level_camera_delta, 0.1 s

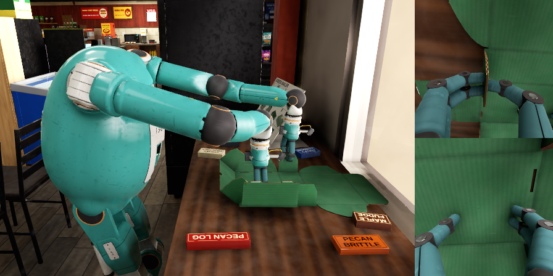R 165 509 978, 1 100 -1, -3 -1 -100, 85, tips 0 -50 145, 12 53 146, -12 50 146. L 297 474 1139, -5 100 0, -2 0 -100, 0, tips 0 10 129, 12 -6 130, -12 -6 131. Base. Camera 527, 0 32 95, 100 1 0

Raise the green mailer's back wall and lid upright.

R498519497500500501485t500501501i500497501m500498501 L502501499500500500500t500482486i500515490m500516489
